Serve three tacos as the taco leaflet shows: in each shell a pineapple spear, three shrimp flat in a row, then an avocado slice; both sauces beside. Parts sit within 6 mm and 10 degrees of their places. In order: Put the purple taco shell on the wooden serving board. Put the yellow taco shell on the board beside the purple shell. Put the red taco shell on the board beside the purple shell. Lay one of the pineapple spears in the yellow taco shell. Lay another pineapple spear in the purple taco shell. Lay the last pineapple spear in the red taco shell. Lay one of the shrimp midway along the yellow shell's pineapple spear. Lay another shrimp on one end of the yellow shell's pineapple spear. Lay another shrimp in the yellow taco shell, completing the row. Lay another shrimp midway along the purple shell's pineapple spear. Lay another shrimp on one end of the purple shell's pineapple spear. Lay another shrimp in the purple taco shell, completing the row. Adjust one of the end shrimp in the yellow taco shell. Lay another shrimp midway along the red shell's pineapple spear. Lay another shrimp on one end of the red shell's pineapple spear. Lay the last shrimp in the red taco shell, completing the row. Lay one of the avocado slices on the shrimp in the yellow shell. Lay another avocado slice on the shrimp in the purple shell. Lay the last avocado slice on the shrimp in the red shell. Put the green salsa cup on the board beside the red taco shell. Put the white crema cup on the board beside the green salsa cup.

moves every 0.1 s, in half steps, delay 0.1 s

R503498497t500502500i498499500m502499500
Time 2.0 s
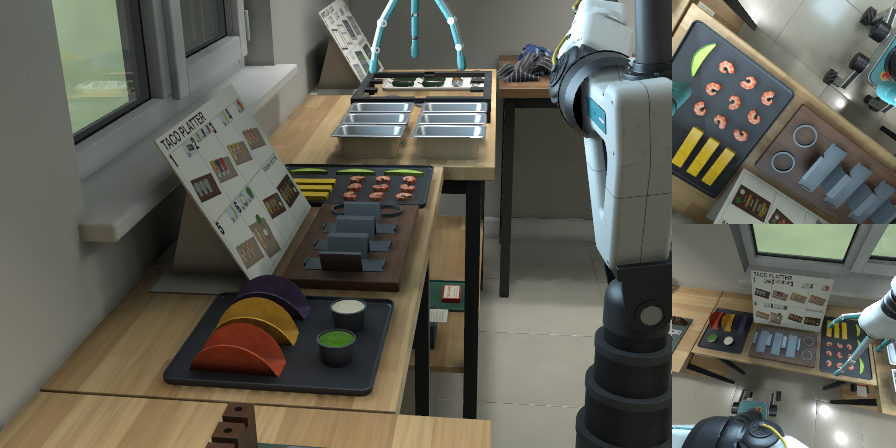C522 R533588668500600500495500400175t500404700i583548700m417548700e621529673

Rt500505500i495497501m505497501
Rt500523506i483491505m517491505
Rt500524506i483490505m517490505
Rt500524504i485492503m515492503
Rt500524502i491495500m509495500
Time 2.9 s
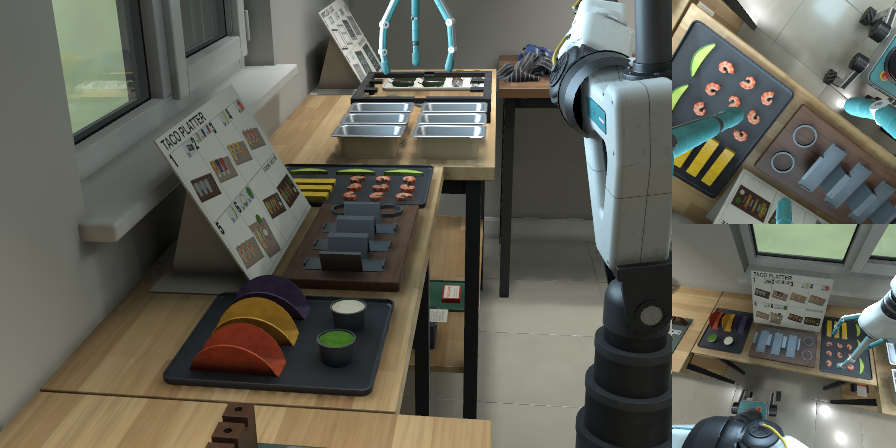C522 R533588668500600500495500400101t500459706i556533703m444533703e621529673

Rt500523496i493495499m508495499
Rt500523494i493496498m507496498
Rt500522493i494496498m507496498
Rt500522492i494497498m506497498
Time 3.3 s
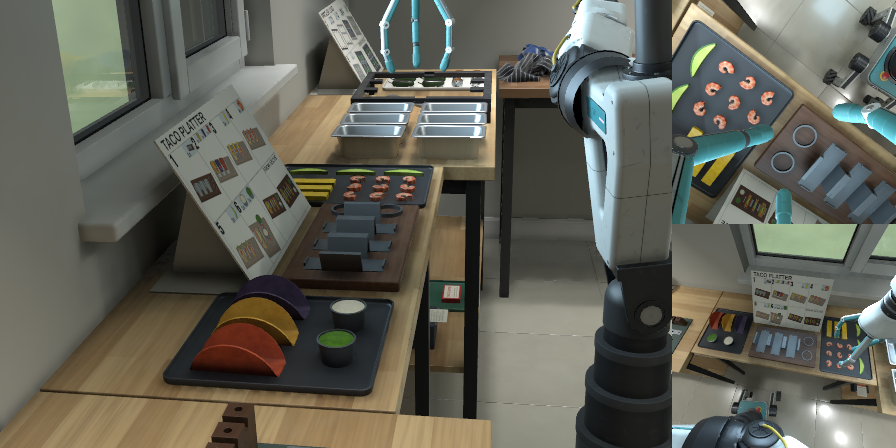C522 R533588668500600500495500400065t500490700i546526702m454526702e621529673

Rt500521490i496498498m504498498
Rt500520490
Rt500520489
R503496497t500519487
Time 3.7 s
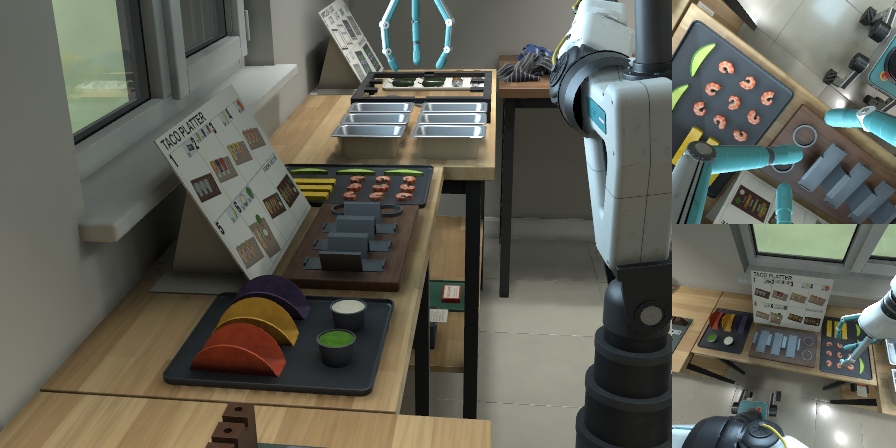C522 R533588668500600500495500400062t500518688i541524699m459524699e621529673

R503494495t500518486
Rt500517485
Rt500516484
Rt500513485
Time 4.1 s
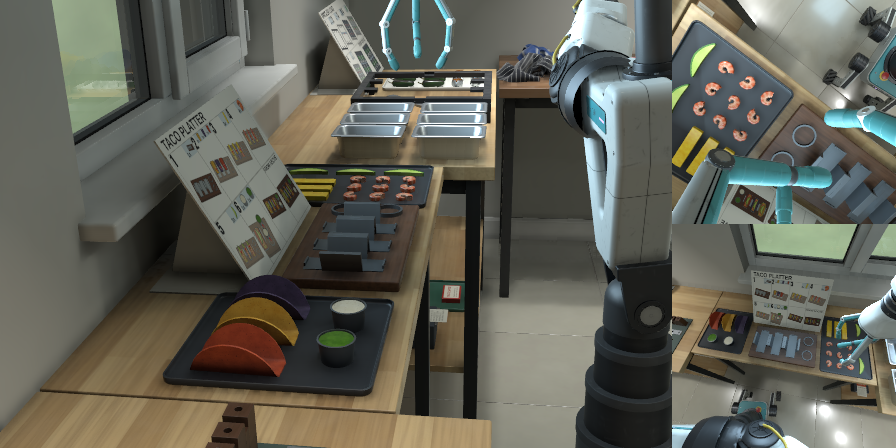C522 R533587667500600500495500400078t500542669i541524699m459524699e621529673

Rt500508488
hold
hold
R502498499
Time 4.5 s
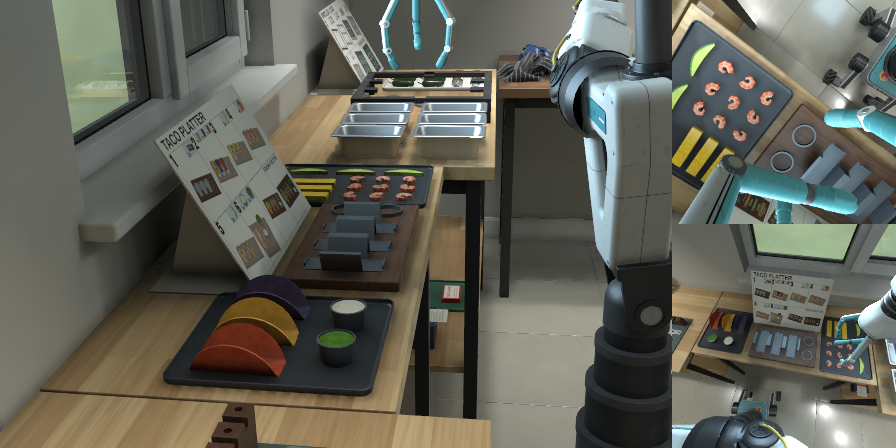C522 R533587667500600500495500400085t500553654i541524699m459524699e621529673

R500502500500498502500
R497506503497496503500
R495510505495494505500
R492516508494492507500
R490522508492490508500e502550533
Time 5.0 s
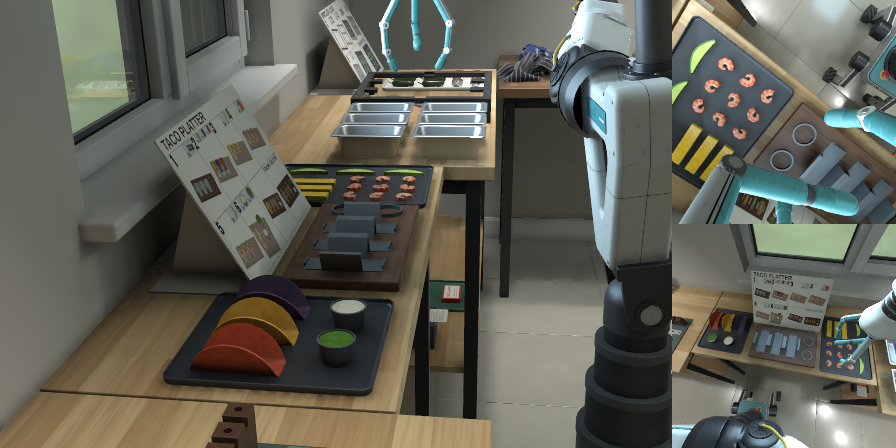C522 R532589668499600498497498400086t500553654i541524699m459524699e622532675

R485528509491488510500e501562539
R479532509489484512500e497572545
R473538508488480516500e495578544
R467542502488478516500e489586547
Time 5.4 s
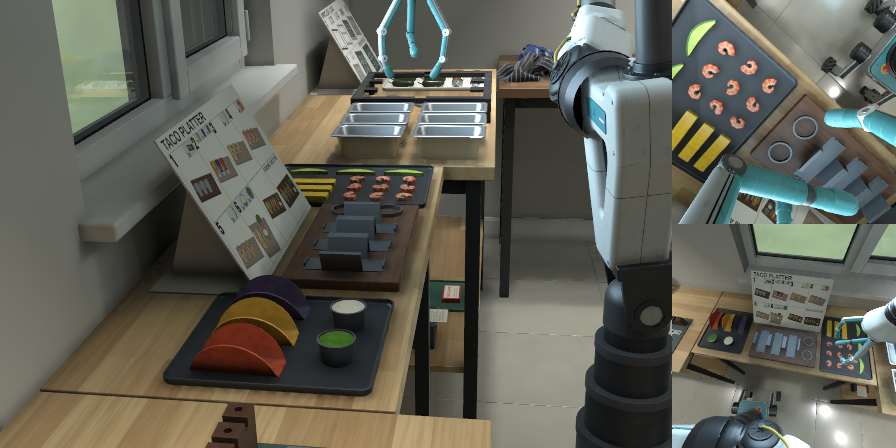C522 R529594670493599491506492400086t500553654i541524699m459524699e621543682

R459546498487476518500e480594547
R449550490489472520500e471598544
R441552481488468522500e463604542
R431552471488466524500e452604538
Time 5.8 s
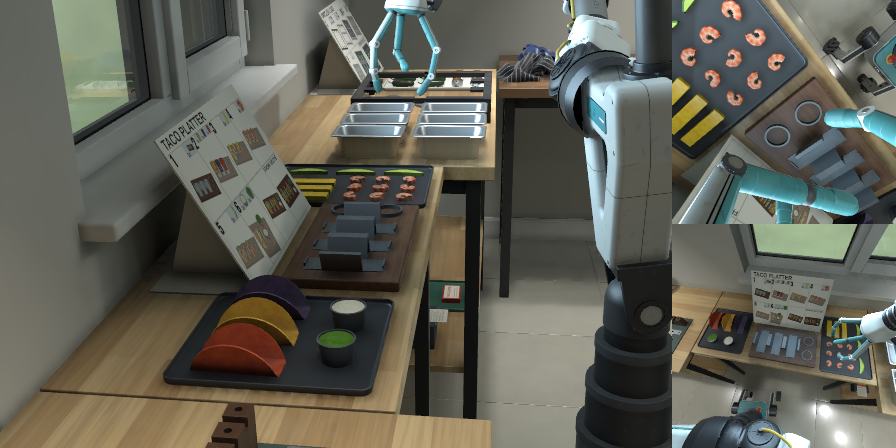C522 R520603669484597482522486403086t500553654i541524699m459524699e617559690

R422550458490462524500e441604533
R412546446492460525500e425604527
R406542432492458525500e413598520
R401536418492458525500
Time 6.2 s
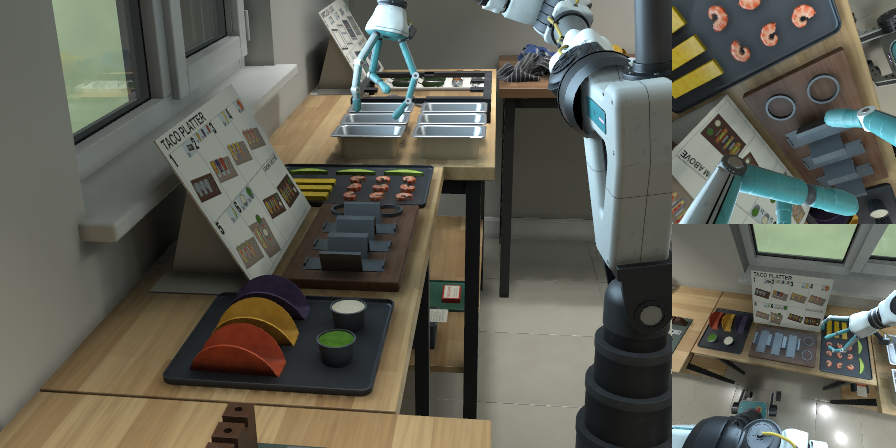C522 R506612662476593471545485412086t500553654i541524699m459524699e604578695

R398534405492458523500e392584503
R398530395493460519500e383572492
R400528387494462515500e377558482
R406528378496466509500e369552470
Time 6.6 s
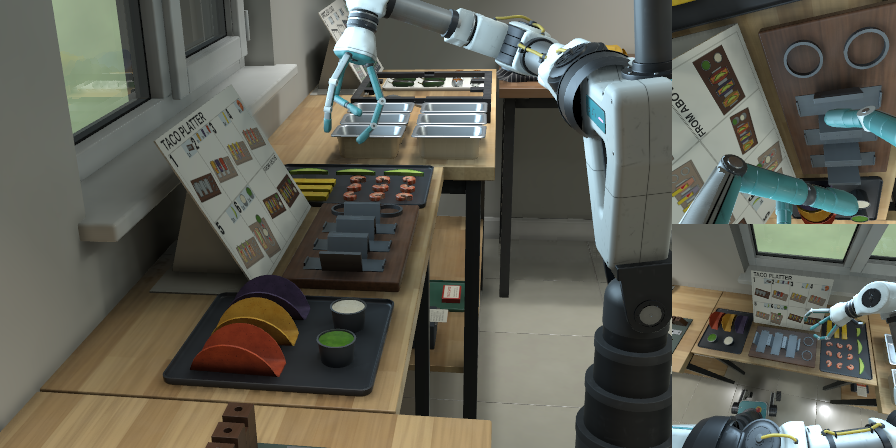C522 R488618646473588460567488427086t500553654i541524699m459524699e583592694

R413530374496468501500e364546459
R423530368497472495500e362536448
R430528364502474492500e364522440
R437524361504474491500e369510431
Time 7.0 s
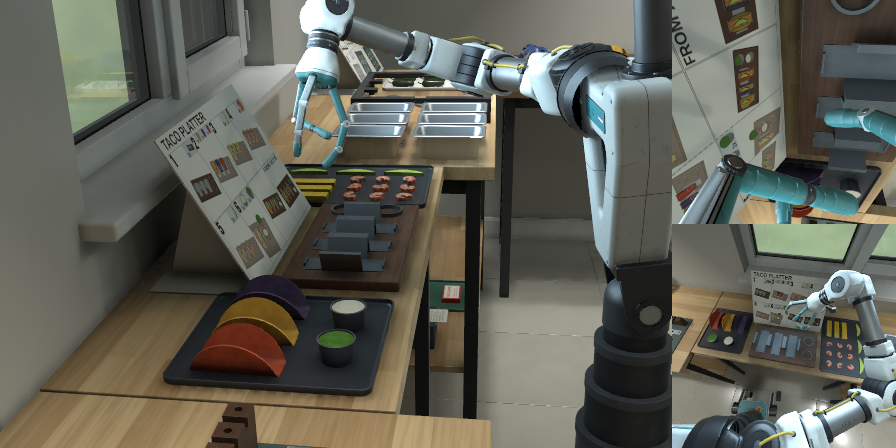C522 R473624624482587453580486442086t500553654i541524699m459524699e558598686

R444520357508474492500e372498424
R453514357512474493500e379490415
R460512359516476494500e386482410
R468506362520476495500e397472407
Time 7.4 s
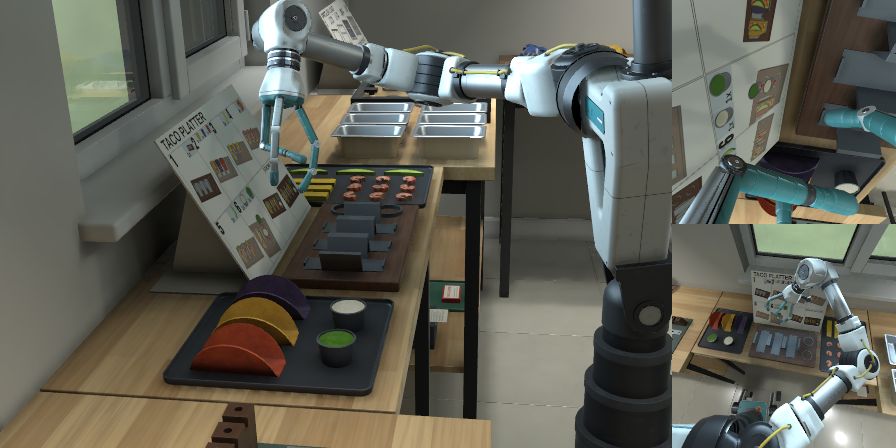C522 R463628600494590456587483454086t500553654i541524699m459524699e535597671

R476504369521478497500e404466403
R481500376523478499500e415462401
R487498386523480499500e425458401
R491496395524482502500e438458407
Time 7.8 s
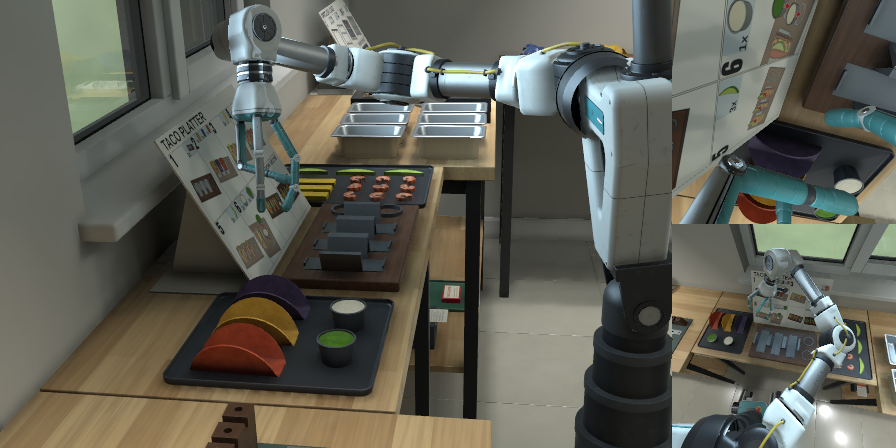C522 R459629578502594467593486465086t500553654i541524699m459524699e519590654

R495494402524484502500e448456409
R499494411524486504500e454458411
R501494422524488504500e463460417
R500494432523490506500e471464425
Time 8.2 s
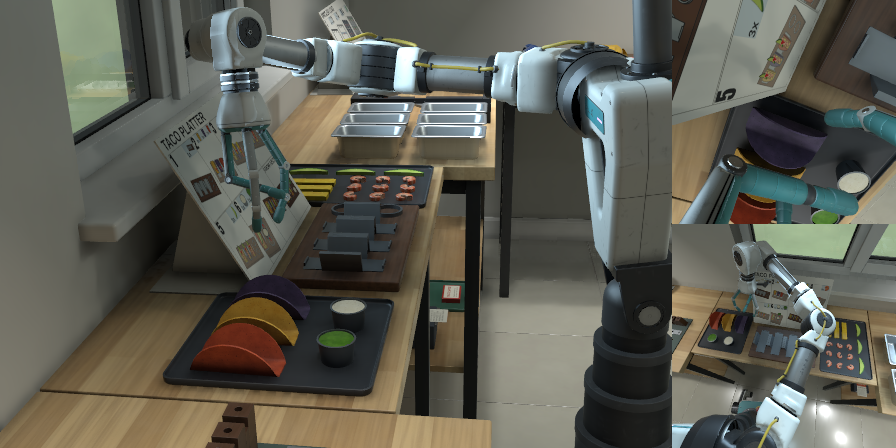C522 R458629563504598482596491473086t500553654i541524699m459524699e510582638

R502492441521490507500e477466433
R502492449517492506500e482470440
R502492457515492506500e488474450
R502494466514494503500
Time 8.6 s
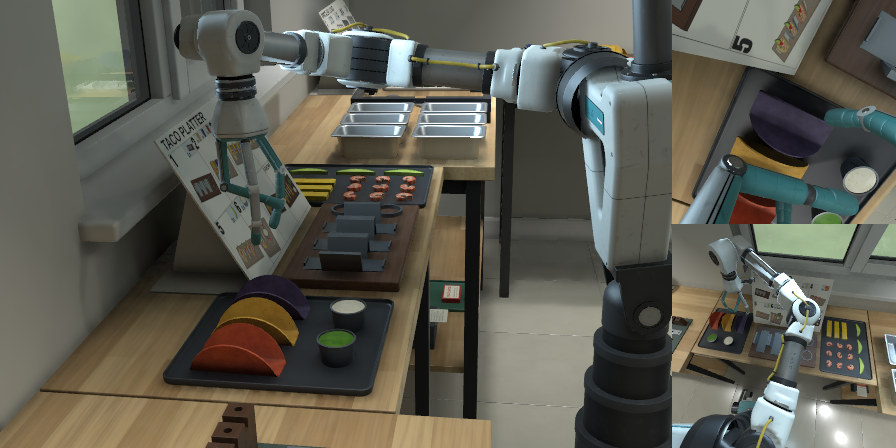C522 R457628553502600494597497478086t500553654i541524699m459524699e507576627

R504494474510496502500
R504496483508498502500
R502496490
R501496494
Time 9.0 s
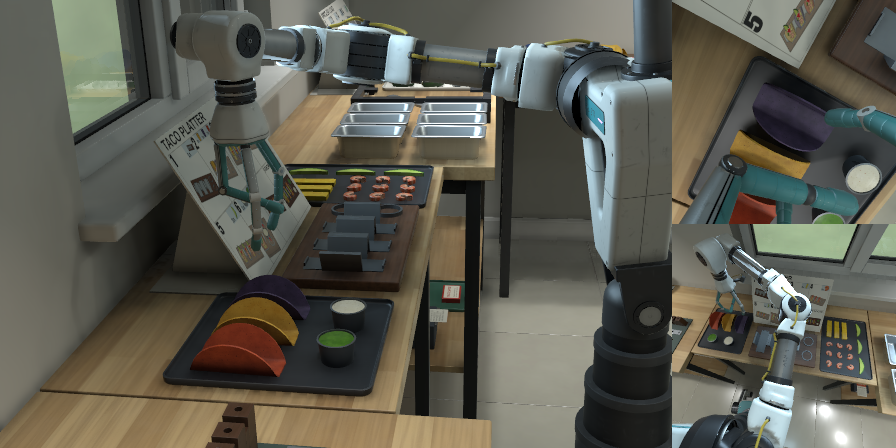C522 R457628550501600500598499480086t500553654i541524699m459524699e506574622

hold
hold
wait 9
R502528499
R502556500500498502500
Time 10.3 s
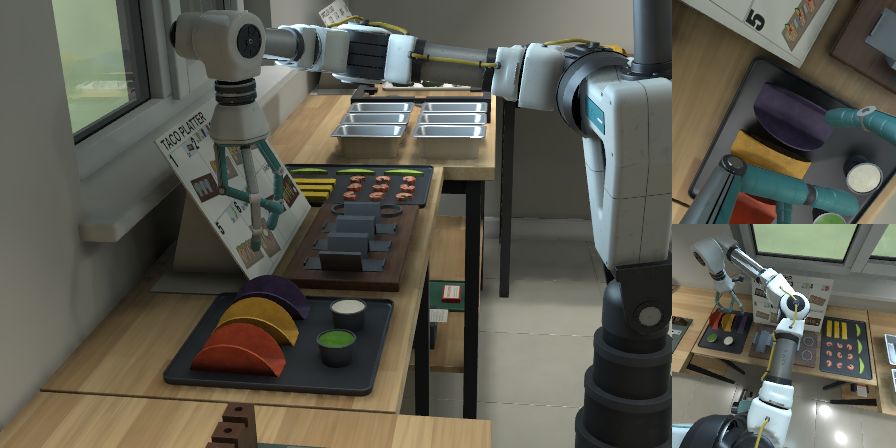C522 R457628550500600500598500480086t500553654i541524699m459524699e505575622

R501580502
R501578504500496500500
R504556501
hold
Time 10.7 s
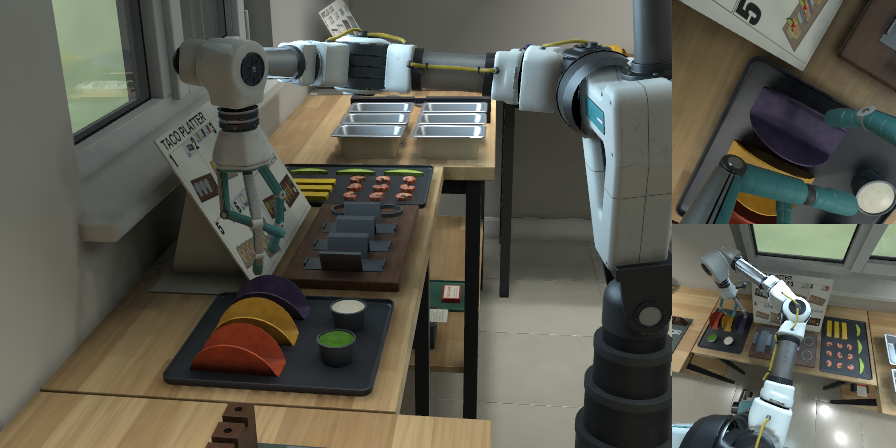C522 R457641550500600500598500481086t500553654i541524699m459524699e505582624

hold
hold
hold
R500508500
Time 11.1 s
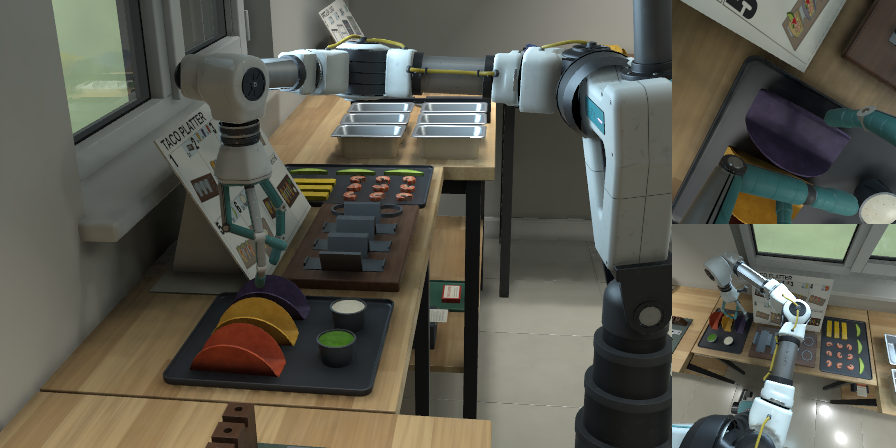C522 R457643550500600500598500482086t500553654i541524699m459524699e505582624

R500518500500502502500
R500526500
R502526499
R502520499
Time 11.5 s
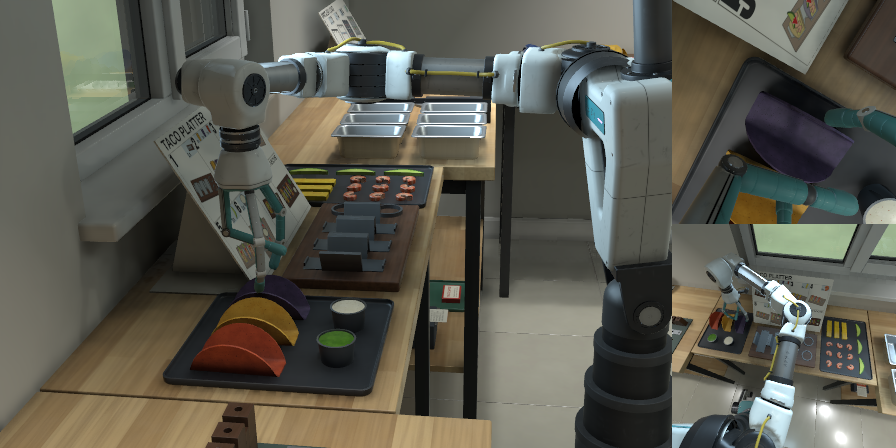C522 R457646550500600500598500481086t500553654i541524699m459524699e506584625

R502514499
hold
hold
hold
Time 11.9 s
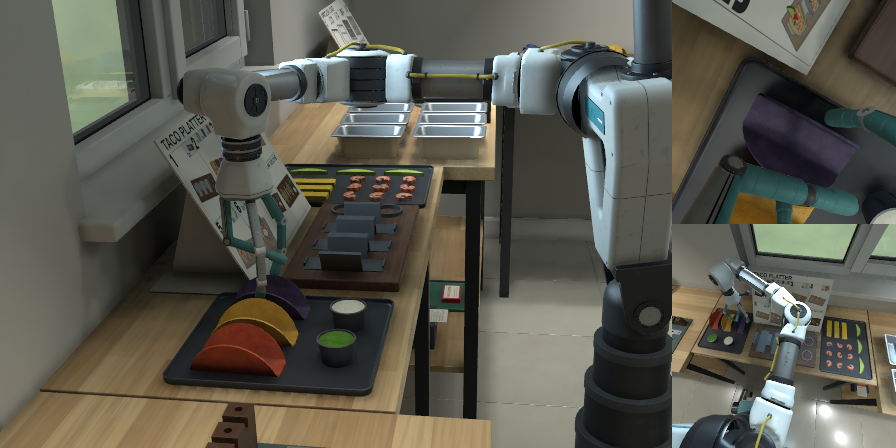C522 R457649550500600500598500481085t500553654i541524699m459524699e506585625

hold
Ri496498500m504498500
hold
Ri496498500m504498500
Ri496498500m504498500
Ri496498500m504498500
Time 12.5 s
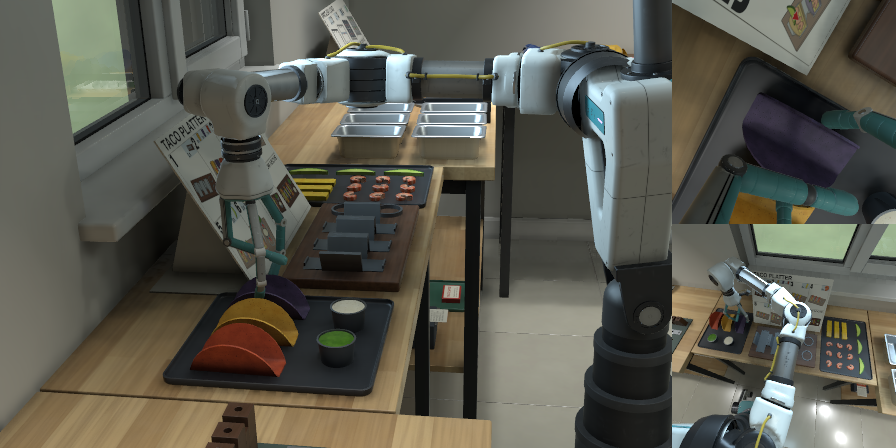C522 R457649550500600500598500481081t500553654i538522699m462522699e506585625

Ri496498500m504498500
Ri495498500m504498500
Rm505499500
Ri494499500m506499500
Ri493500500m507500500
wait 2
R503478497
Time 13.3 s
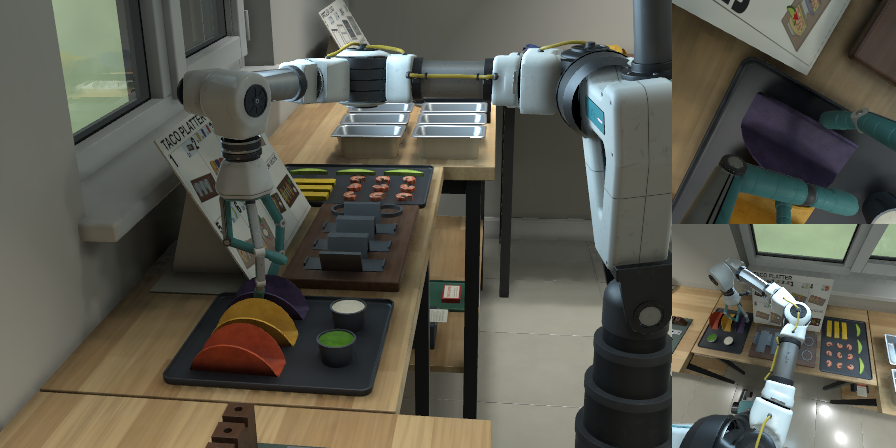C522 R457649550500600500598500481079t500553654i537521700m463521700e506585625

R507454498
R523424497
R545412501
R575426522
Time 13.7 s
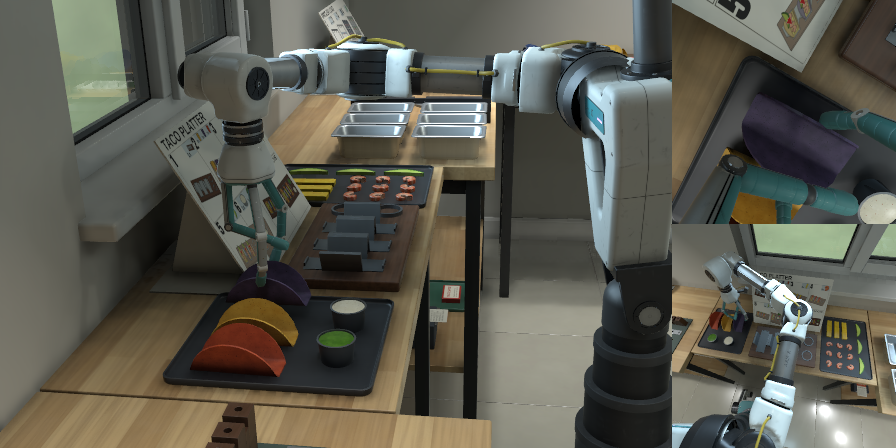C522 R460639550499600500598501481080t500553654i537521700m463521700e506580626

R597452548
R605476585500498498500
R598490612
R585496632
